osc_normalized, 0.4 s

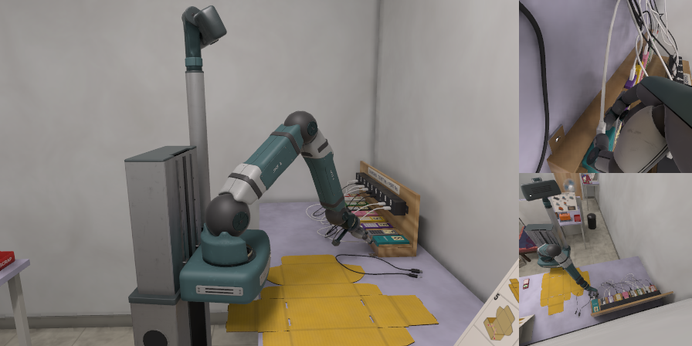R 499 466 46, 80 6 -60, -13 99 -8, 3, tips 19 34 106, 20 57 108, 6 45 63. Base. Camera 264 -845 580, -14 97 -20, 99 14 -3

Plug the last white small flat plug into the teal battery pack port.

[-0.025, -0.007, 0.002, 0.000, 0.000, 0.000, 1.00, 0.009, 0.034, -0.027, 0.009, -0.025, -0.025, 0.000, 0.000, 0.000, 0.001, 0.000, -0.001]
